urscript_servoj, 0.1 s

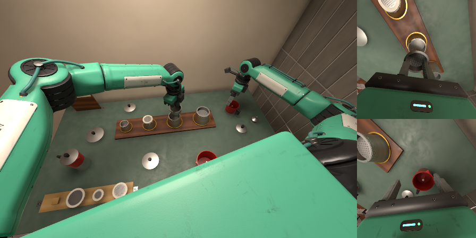R joints 26 64 -29 90 75 -88 -28, 535 -522 118, 0 15 -99, 63 -77 -12, 92. L joints 91 -8 -111 72 -82 67 117, 552 -180 163, 0 -5 -100, 61 -79 4, 33. Torso joints 788. Base. Camera 123 -32 717, 53 -20 -82, -36 -93 0
servoj([0.4527, 1.1200, -0.5053, 1.5632, 1.3106, -1.5277, -0.4806]) # right
rq_move(42) # right
servoj([1.5879, -0.1469, -1.9384, 1.2603, -1.4273, 1.1754, 2.0343]) # left
rq_move(180) # left
set_torso([0.788])
set_base([0.000, 0.000, 0.0000])

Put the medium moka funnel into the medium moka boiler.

servoj([0.4450, 1.1319, -0.5465, 1.5536, 1.2069, -1.4999, -0.5236]) # right
servoj([1.5822, -0.1737, -1.9514, 1.2299, -1.4257, 1.2002, 2.0320]) # left
rq_move(174) # left
set_base([0.000, 0.000, -0.0001])
